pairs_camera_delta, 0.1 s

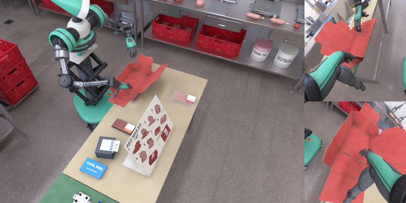R -247 -66 1729, -8 69 72, 60 -54 58, 96, tips 16 -36 107, 21 129 107, 4 130 108, -13 131 105, -31 124 85. L -196 -429 1919, 0 65 76, -33 -72 62, 93, tips 15 7 124, 21 -100 126, 4 -101 126, -13 -100 122, -28 -103 103. Base. Camera 2119, 1 -64 -77

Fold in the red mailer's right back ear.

R: position x=-25 y=+26 z=-36 rotation rx=-2.4 ry=+3.3 rz=+7.0 thumb thumb_x=+0 thumb_y=+0 thumb_z=+0 index index_x=+0 index_y=+0 index_z=+0 middle middle_x=+0 middle_y=+0 middle_z=+0 ring ring_x=+0 ring_y=-1 ring_z=-1 little little_x=+0 little_y=+1 little_z=-1 | L: position x=+16 y=+26 z=-47 rotation rx=+0.2 ry=+3.9 rz=+5.3 grip=-14 thumb thumb_x=+0 thumb_y=-15 thumb_z=+3 index index_x=+0 index_y=+7 index_z=+2 middle middle_x=+0 middle_y=+4 middle_z=+0 ring ring_x=+0 ring_y=+0 ring_z=+0 little little_x=+0 little_y=+2 little_z=+1 | base forward=+0 left=+0 turn_left=+0.0
